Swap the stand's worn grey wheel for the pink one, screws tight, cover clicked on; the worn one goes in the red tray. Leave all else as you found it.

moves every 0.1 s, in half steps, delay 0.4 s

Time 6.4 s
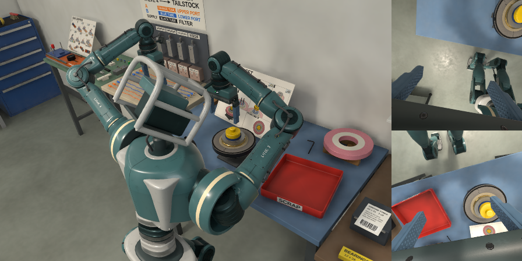C535 R505666510500600500431500573110e550644461 L438646561500600500569500427110e375620532

B512500500
B528500500
B543500500
B550500500
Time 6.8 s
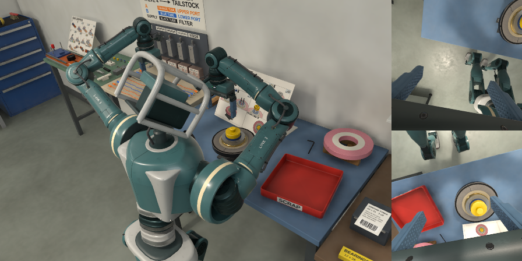C535 R504666516500600500430500572110e550644467 L436646566500600500570500428110e374620535

B550500501
B543500501
B530500500
B514500500
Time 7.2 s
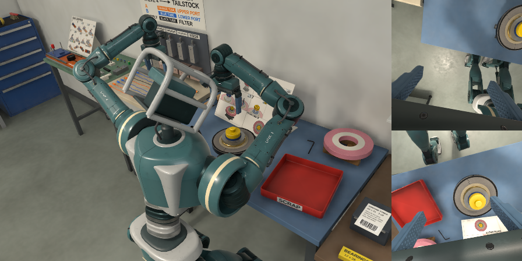C535 R511666524500600500430500572110e558643474 L444646573500600501570500428110e382620543

hold
hold
hold
hold
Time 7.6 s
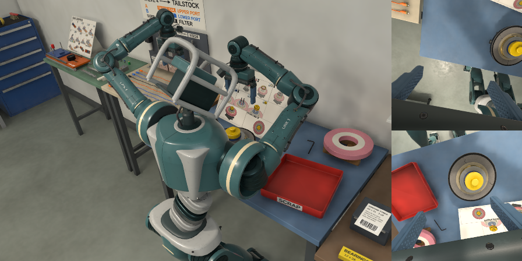C535 R526667538499600500430500572110e572644488 L459646588500600500570500429110e396620557

hold
hold
R533524503500498500460e521494476
R568550510500494500460e540490452
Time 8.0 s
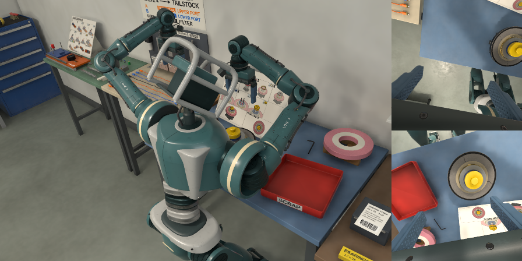C535 R525666537500600500430500571110e571644488 L458646587500600501570500429110e396620556

R589564511500492500460e544486442
R595568512500492500460e540496447
R597570513502492501460e539520458
R599572514502492501461
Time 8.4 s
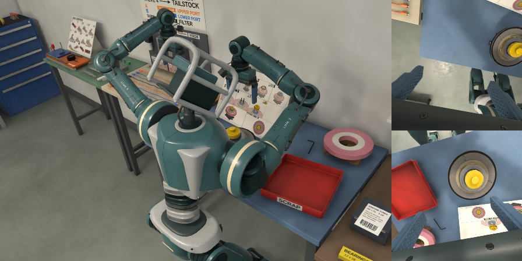C535 R530670538500600500429500571101e576642483 L458646587500600500570500429110e396620557

R600570512500492500500
R600570512500492500500
R599570514501492498500
R597572513501492498500
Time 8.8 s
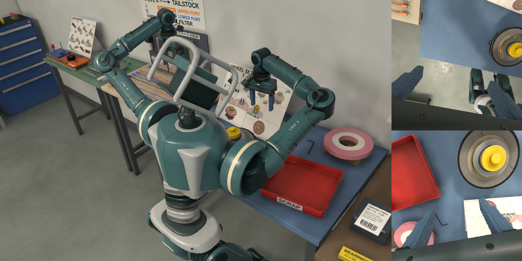C535 R549684540500600500425500566070e582644475 L458646587500600501570500429110e396620557

R597572513501492498500
R599572514501492498500e505534499
R599570514501492498500e500536507
R592572513501492498500
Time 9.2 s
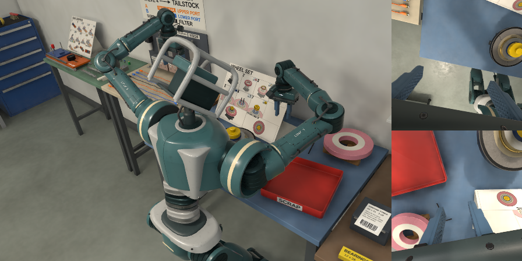C535 R571700543499600500421500561040e588654471 L458646587500600501570500429110e396620557

R572578512
R548582510500496500500
R522580506
R505570503
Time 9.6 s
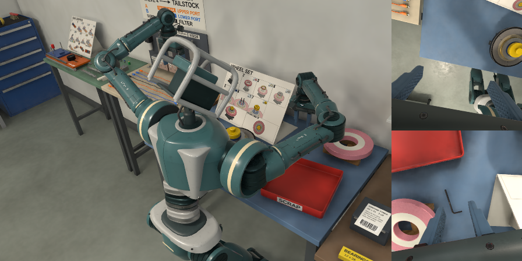C535 R593716546500600500417500556040e590663471 L458646587500600501570500429110e396620557

R499542502
hold
hold
hold
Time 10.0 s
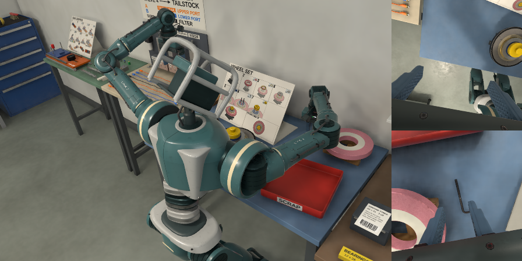C535 R604736547500600499415500553040e588675474 L458646587500600501570500429110e396620557

hold
hold
hold
L496504502498498499500
L489508507498496496500
